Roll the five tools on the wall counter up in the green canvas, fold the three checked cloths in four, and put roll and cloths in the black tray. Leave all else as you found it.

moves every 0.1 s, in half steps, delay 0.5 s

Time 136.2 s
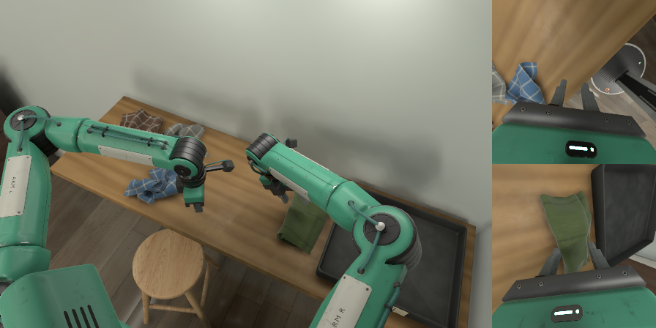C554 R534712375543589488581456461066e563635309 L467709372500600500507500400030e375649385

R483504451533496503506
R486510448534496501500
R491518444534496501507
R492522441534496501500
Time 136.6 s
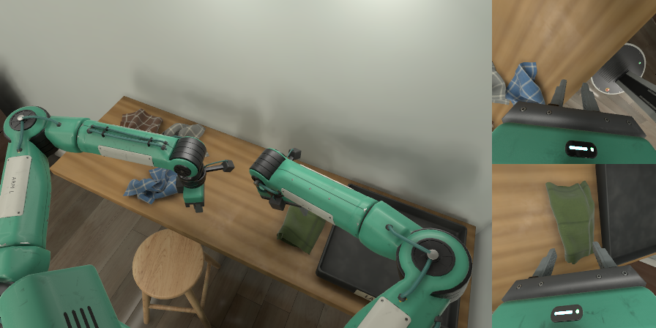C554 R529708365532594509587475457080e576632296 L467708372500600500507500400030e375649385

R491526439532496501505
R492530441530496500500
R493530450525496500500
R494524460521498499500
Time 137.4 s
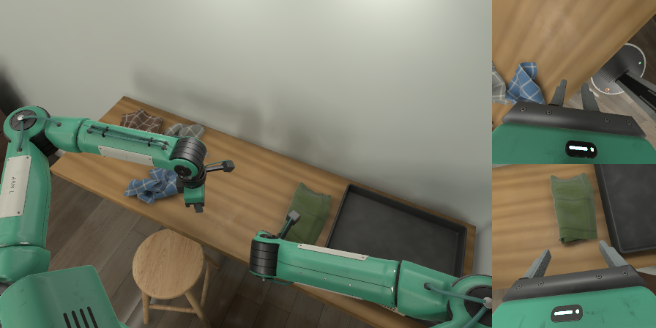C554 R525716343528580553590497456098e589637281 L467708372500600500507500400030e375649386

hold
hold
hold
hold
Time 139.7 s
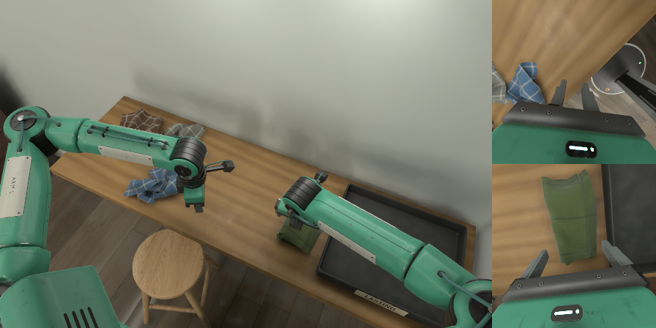C554 R537714363509598519590500457108e589636280 L467708372500600500507500400030e375649385

R501526497e497518510
R501532497e497516510
R499534498
R499534498
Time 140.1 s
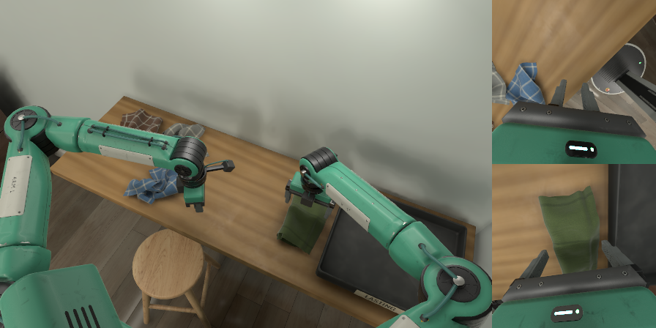C554 R543718375501600501590500457108e584642291 L467709372500600500507500400030e375649385

R499530498
R499524498
R499516498
R499508498
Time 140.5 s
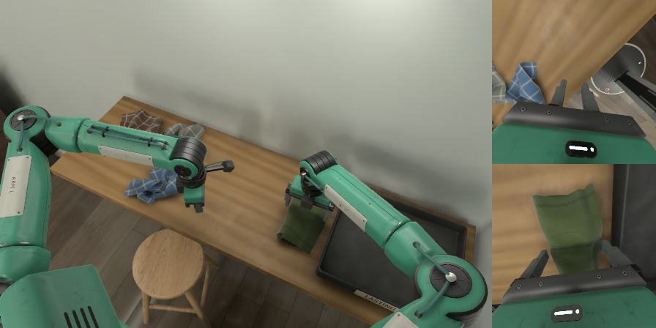C554 R543724375500600500590500457108e583645293 L467708372500600500507500400030e375649385

hold
hold
hold
hold
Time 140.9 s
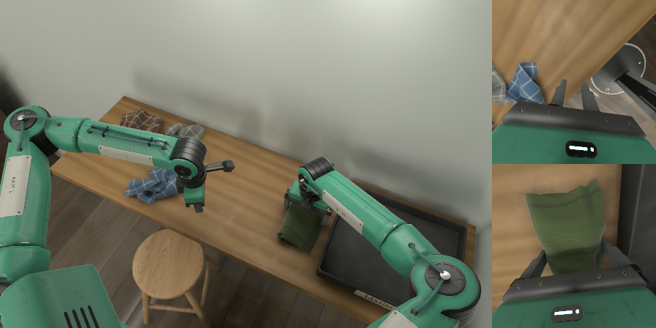C554 R543730375500600500590500457108e583648294 L467709372500600500507500400030e375649385

hold
hold
hold
hold
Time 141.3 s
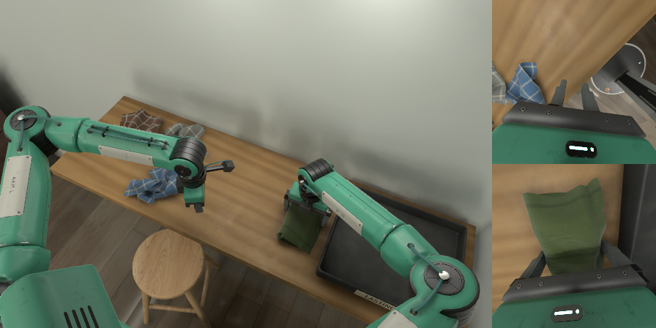C554 R543731375500600500590500457108e583649294 L467708372500600500507500400030e375649385

hold
hold
hold
hold
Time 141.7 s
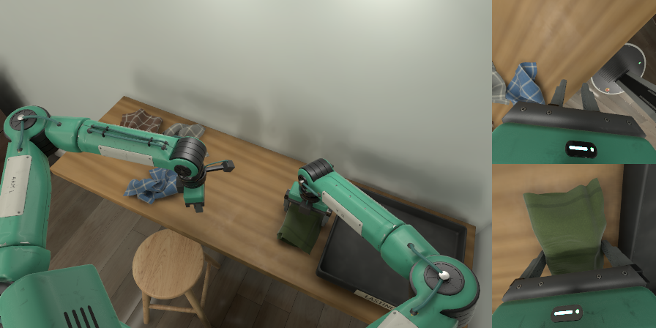C554 R543731375500600500590500457108e583649294 L467708372500600500507500400030e375649385

hold
hold
hold
hold
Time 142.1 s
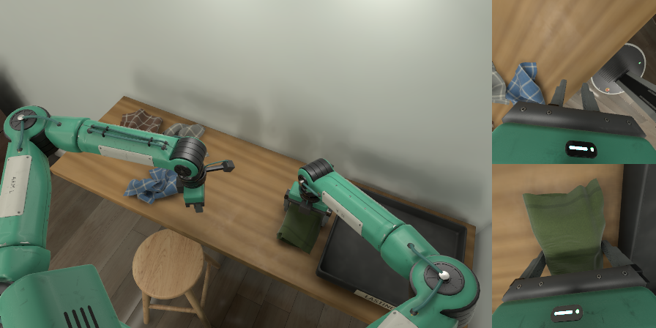C554 R543731375500600500590500457108e583649294 L467708372500600500507500400030e375649385

hold
hold
hold
R501498497500500500497
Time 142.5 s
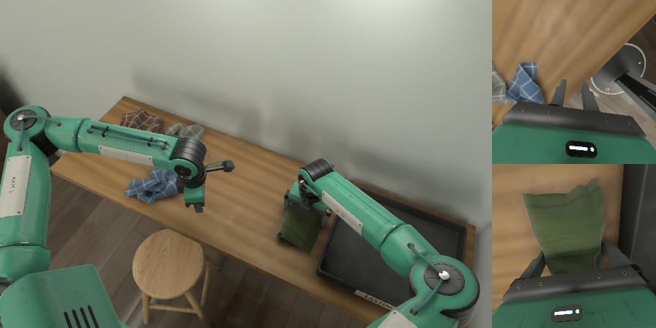C554 R543731375500600500590500457108e583649294 L467708372500600500507500400030e375649385

R503498497500500500504
R502498495500500500504
R502498495500500500504
R503498497500500500504
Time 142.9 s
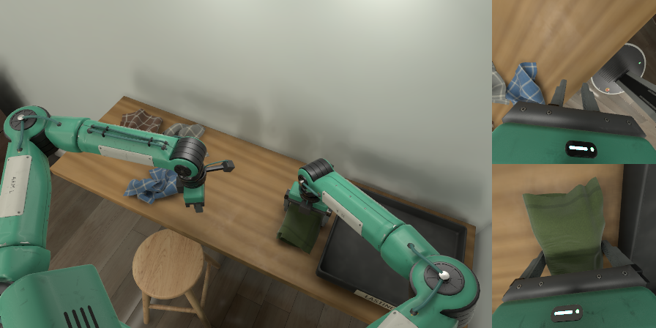C554 R543731375500600500590500457108e583649294 L467708372500600500507500400030e375649385

R503498497500500500504
R503500497500500500505
R503500497500500500504
R505500496500500500504
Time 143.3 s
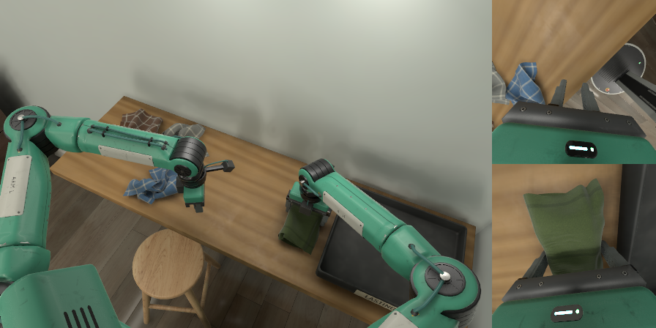C554 R543731374500600500590500457097e583649294 L467708372500600500507500400030e375649385

R505500496500500500504
R505500496500502500504
R503502497500502500504
R502502495
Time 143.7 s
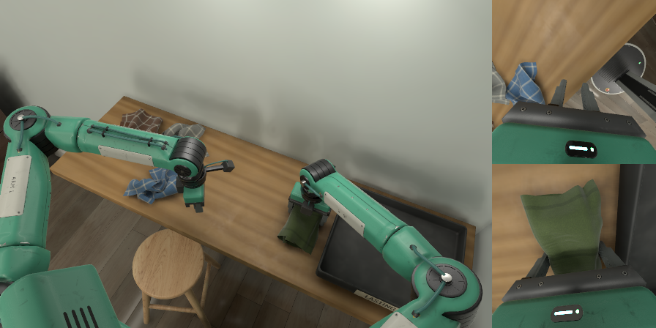C554 R544731374500600500590500457088e583649293 L467708372500600500507500400030e375649385

R504504494499500498504
R505504496499500498504
R503500497500500500504
R503498497500500500504
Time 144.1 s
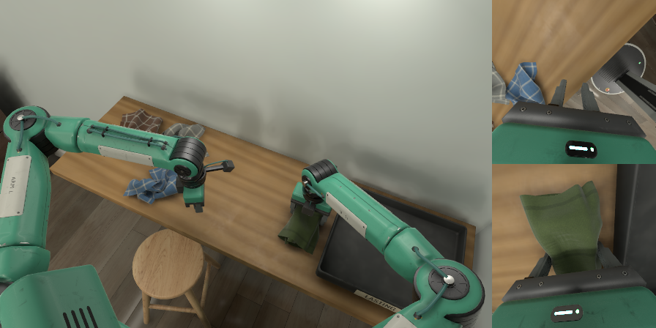C554 R545730374499600500590501456082e584649293 L467708372500600500507500400030e375649385

R502498495500500500504
R503498497500500500504
R503500497500500500504
hold
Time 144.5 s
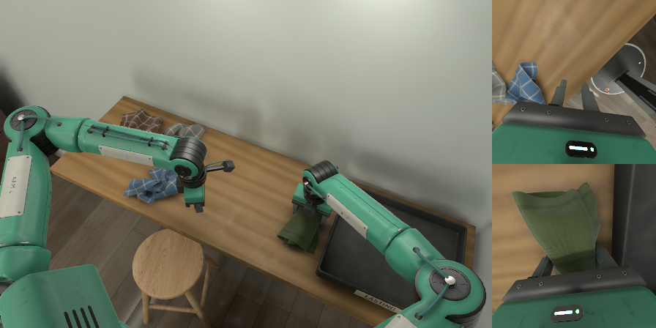C554 R546731373500600500590500456073e584649292 L467709372500600500507500400030e375649385

R503498497501500502504
R502498495
R502500495
R501500497
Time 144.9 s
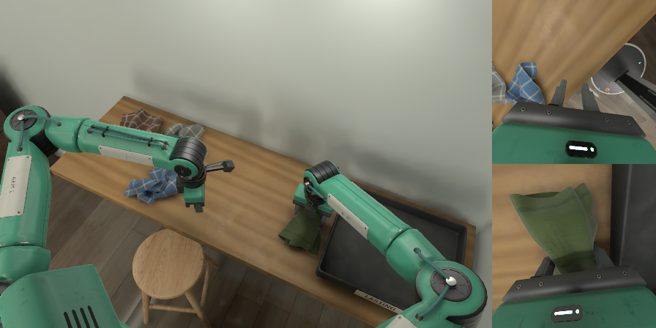C554 R546731373500600500590500457068e585649292 L467708372500600500507500400030e375649386

hold
hold
hold
hold
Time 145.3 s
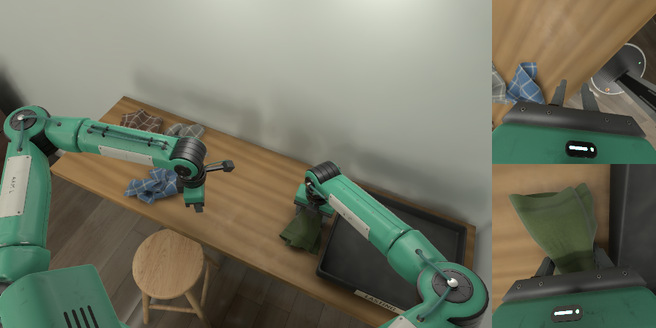C554 R547731373500600500590500457068e585649291 L467708372500600500507500400030e375649385

hold
hold
hold
R499498498
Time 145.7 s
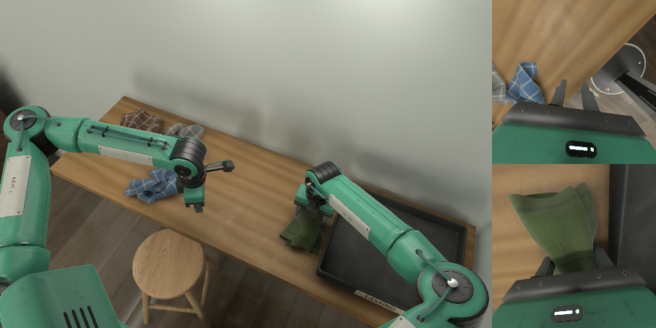C554 R547731373500600500590500457068e585649291 L467708372500600500507500400030e375649385

hold
hold
hold
hold
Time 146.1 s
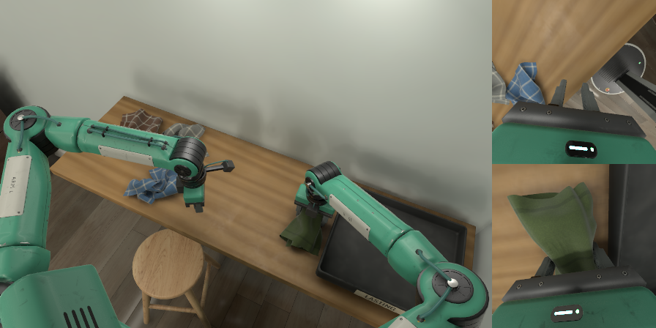C554 R547731373500600500590500457067e585649291 L467708372500600500507500400030e375649385

R496498499
R492498503
R487498505
R483498506
R481498507
R481498507
R483498506
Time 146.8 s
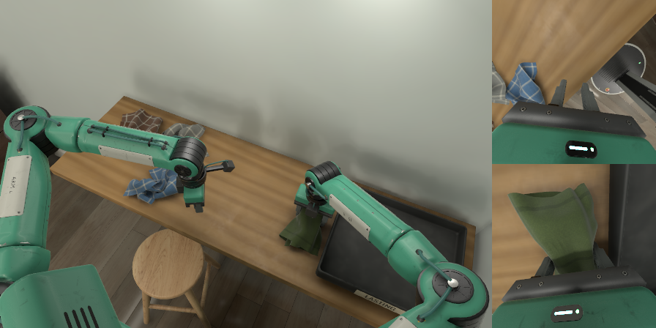C554 R547731373500600500590500457067e585649291 L467708372500600500507500400030e375649385

R485498505
R489498504
R492498501
R496498499
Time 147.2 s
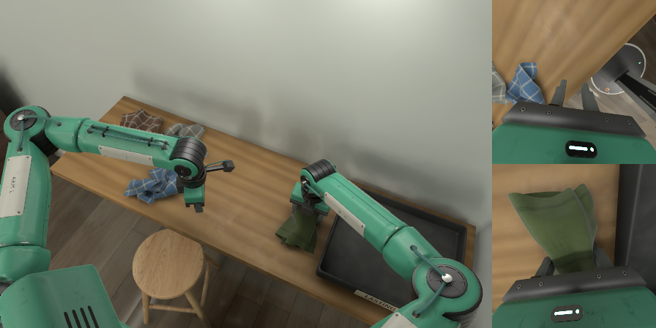C554 R544731374500600500590500457067e584649293 L467708372500600500507500400030e375649385

hold
hold
hold
hold
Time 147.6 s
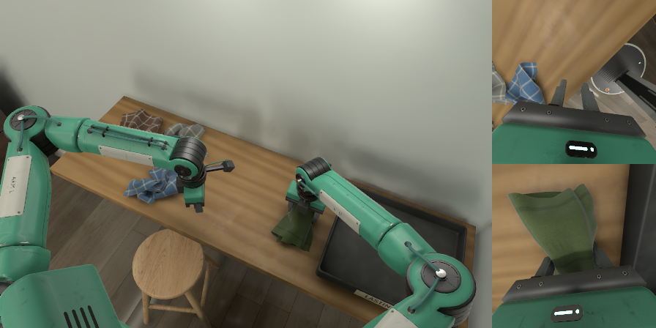C554 R541731376500600500590500457067e582649295 L467708372500600500507500400030e375649385

R499498498500500500515
hold
hold
hold
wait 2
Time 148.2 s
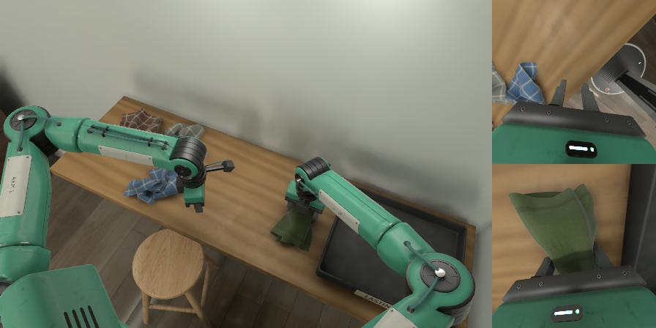C554 R541731376500600500590500457080e582649296 L467708372500600500507500400030e375649385

hold
R499486498
R499472498
R499456496e497476497
R499450496
R501450496
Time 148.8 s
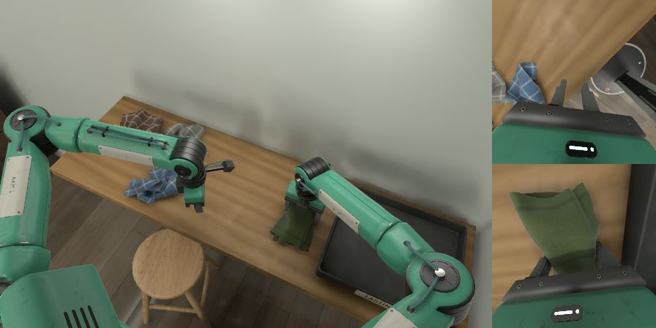C554 R541731376500600500590500457082e582649296 L467708372500600500507500400030e375649385

R501458496500502500497
R500472494500510500500
R499486492500518500496
R500494487500526500500
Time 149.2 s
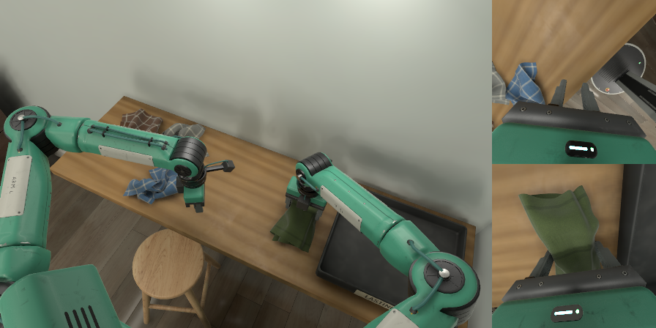C554 R541724376500600500590500457082e582646295 L467709372500600500507500400030e375649385

R500496481500530500496
R500496475500532500500
R498496471500534500495
R497496467500534500500e507486485
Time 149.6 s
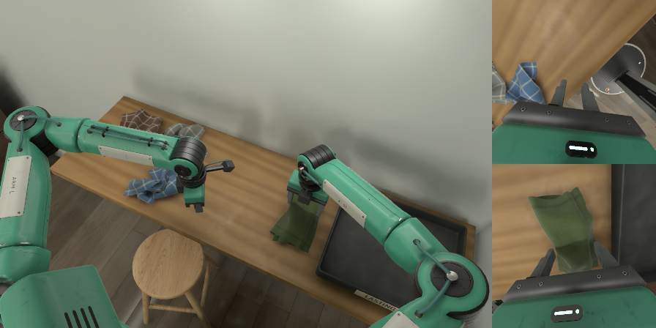C554 R541717375500600500588500453075e582642293 L467708372500600500507500400030e375649385

R496496465500534500496
R498496463500534500500
R497496461500534500496
R498498463500532500500
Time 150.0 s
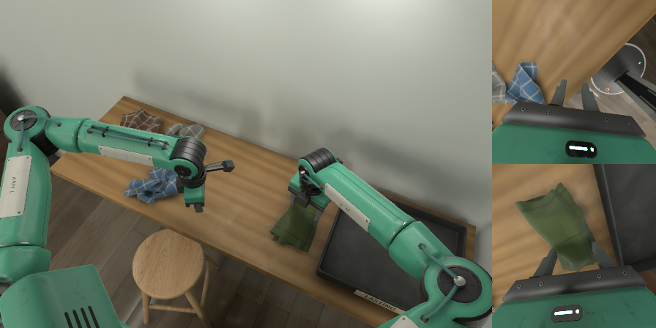C554 R541717371500600500576500435066e583641291 L467708372500600500507500400030e375649385

R498498463500532500495
R496496465500534500500
R497496467502534499496
R498498471500534500500
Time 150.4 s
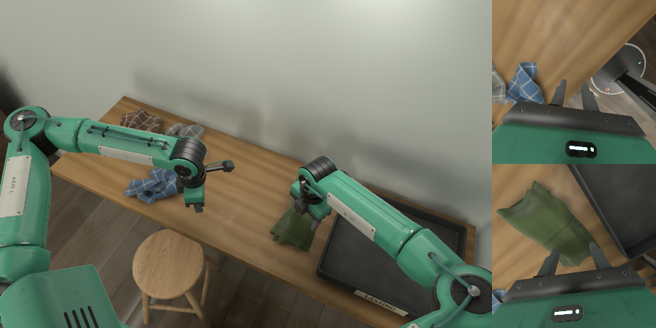C554 R540716364500600500557500418058e586638286 L467709372500600500507500400030e375649385

R500498475500534500496e504492488
R500498481500534500500e501490491
R502498487500532500500e502492493
R503500490501532502500e501500497
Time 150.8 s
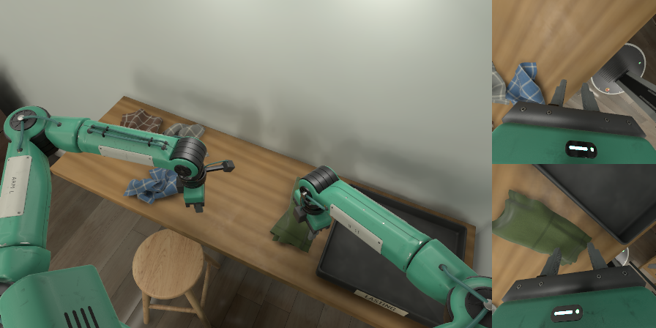C554 R540716357500600500535500406049e588636281 L467708372500600500507500400030e375649385

R502502493500534500496e500498500
R502504493500534500500
R501504496500534500500
R501506496500532500500
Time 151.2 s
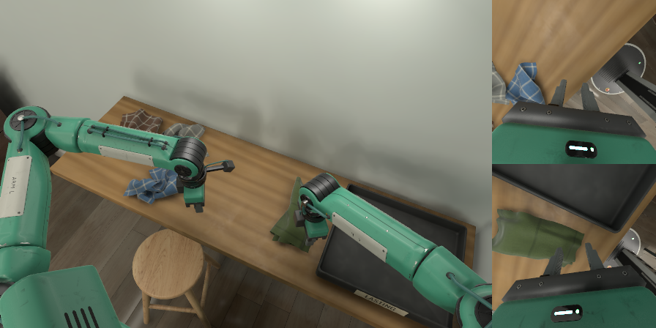C554 R540716352500600500511500401045e590634278 L467709372500600500507500400030e375649385

R501508496500532500496
R501510496500530500500
R501508497502526499500
R501506497502520499500
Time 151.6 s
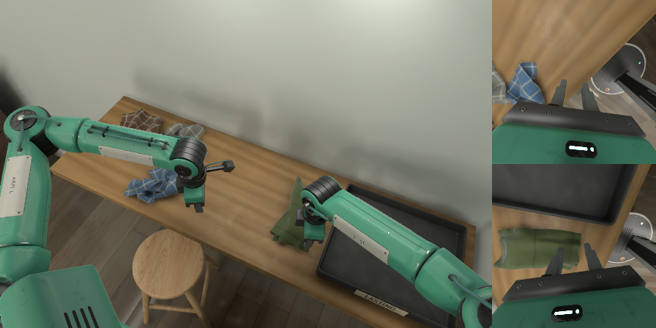C554 R541717351500600500486500401041e590633277 L467709372500600500507500400030e375649385

R499502498500514500500
R499500498e496496506
R499498498500502500500
hold
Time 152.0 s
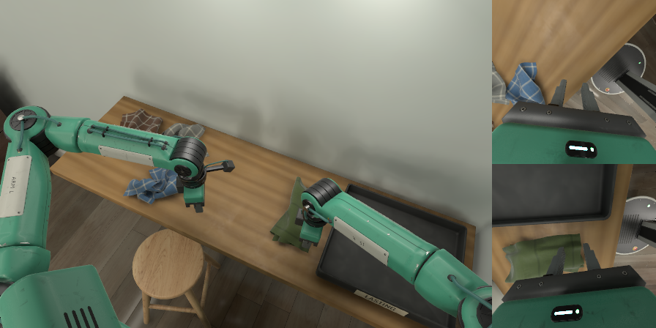C554 R541719351500600500464500407037e590634277 L467708372500600500507500400030e375649385

hold
L518498504499502498500
L541498513501504496500
L566498524500506494500
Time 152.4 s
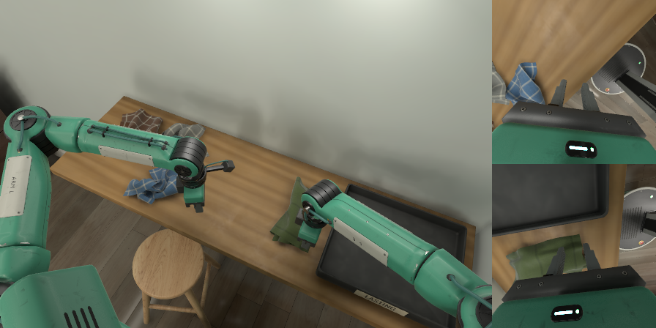C554 R541720351500600500457500410037e590633277 L467708372500600500507500400030e375649385

L582498528500506494500
L591498530501506491500
L592498527501508491503
L592496527501508491500e577506501
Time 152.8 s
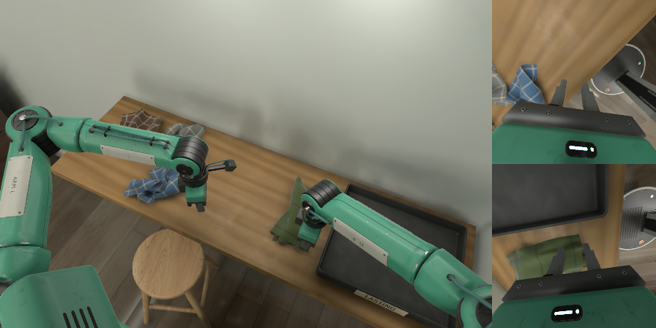C554 R541720350500600500456500410037e590633277 L471708373502600500506500400030e378649386

L591496525500508489500e573502498
L590498521500508489500
L591498519501508491500
L591500519501506491500
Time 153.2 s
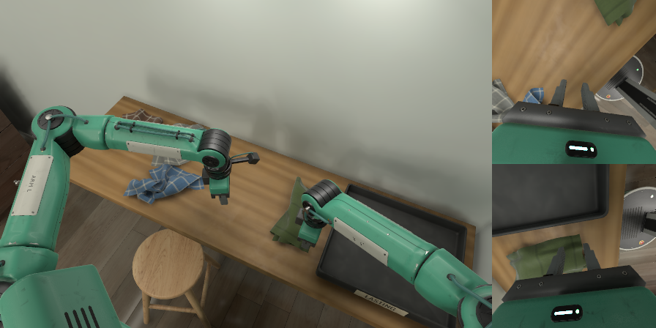C554 R541720350500600500457500410037e590633277 L489708380507600499501499400032e392651388

L591500517500504489500
L590506515502504489500
L589512513503504490500e579516479
L588518509501504491500e578520475
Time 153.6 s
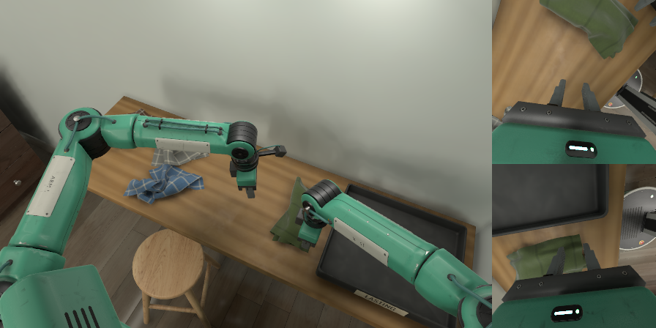C554 R541720350500600500457500410037e590633277 L508708385513599498495499400033e408652387

L590524509500502489500e581528472
L592530508500502489500e581530465
L589532507501504491500
L580530504501504491500
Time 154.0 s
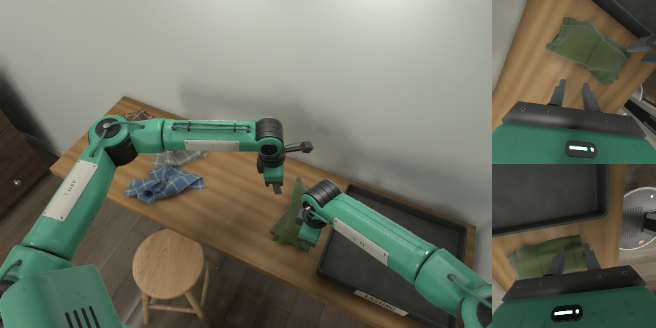C554 R541720350500600500457500410037e590633277 L525710388518598498492500400033e420655384

L568528501501502491500
L551520501502500493500
L534514501502500495500
L516506498
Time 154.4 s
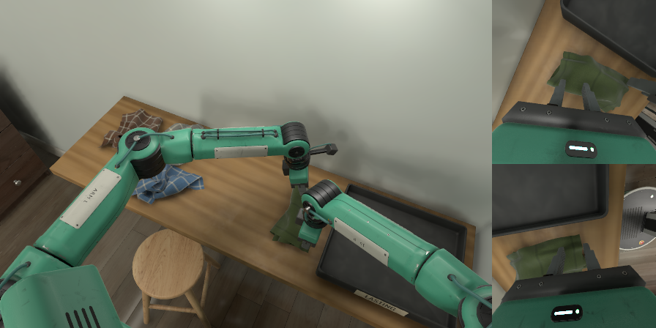C554 R542720350500600500457500410037e590633277 L545715390524597497490500401033e437659378

hold
L497498499
hold
R497500499 L497500499500500500497
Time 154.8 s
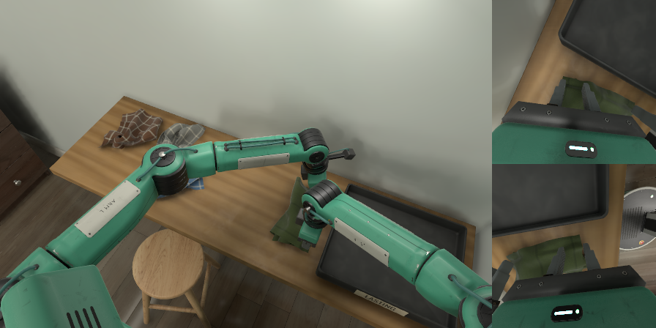C554 R542720350500600500457500410037e590633277 L558721390528596497488500401033e451665370

R503506501 L497504499
R507514502 L500510500499498503496
R512524504 L501518502499494504500
R515530505 L501522502499492504500
R512530504 L498522501498494505500
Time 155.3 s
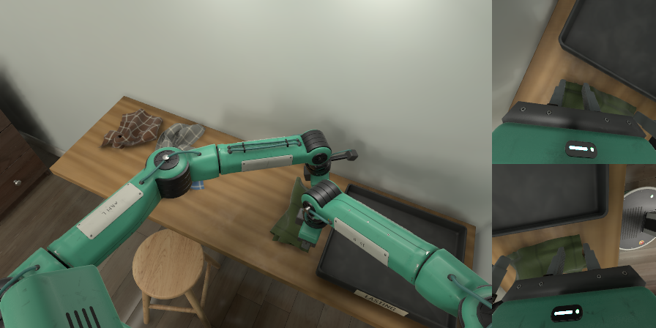C554 R541720350500600500457500410037e590633277 L560722390529596498488501401033e453666369

R505524502 L496520501498494505500
R500520500 L496518499
R497518499 L496516499501498502497
R497516499 L494512500
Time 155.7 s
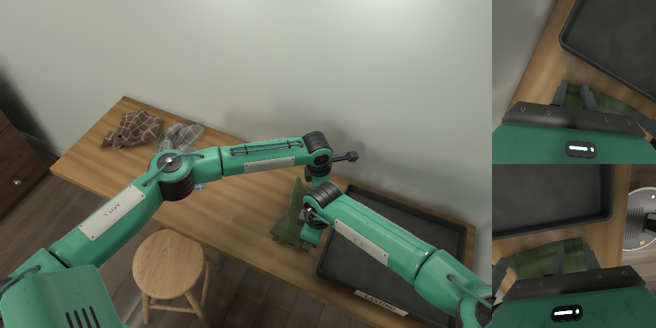C554 R543723351500600500456500410037e590635277 L561724391528596498490501401028e455667367

R497512499 L494508500
R496506499500500500497 L494504500
R496504499500500500509 L494502500
hold
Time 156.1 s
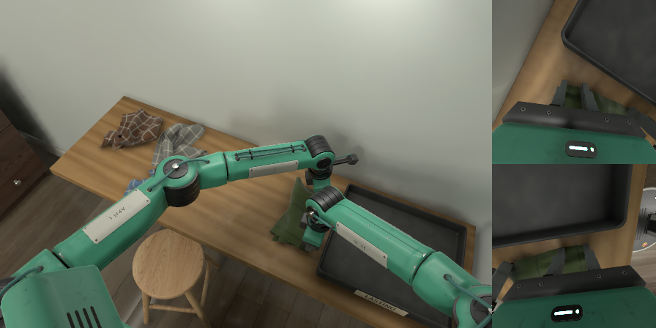C554 R545729352500600500456500410037e591638278 L561729391525597497494499400028e458669365

hold
L497500499
hold
hold
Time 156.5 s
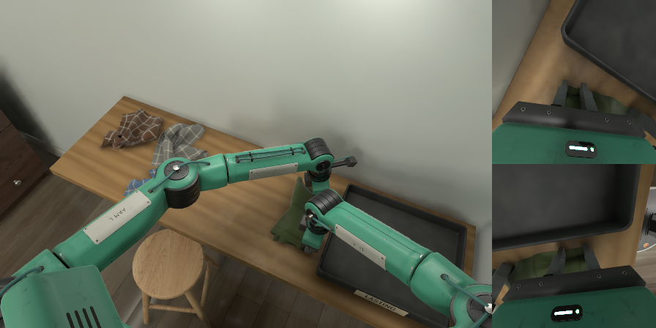C554 R545731352500600500456500410034e591640279 L560731391524597498494499400025e458671365

hold
hold
R497502499500500500495 L497500499502500499497
hold
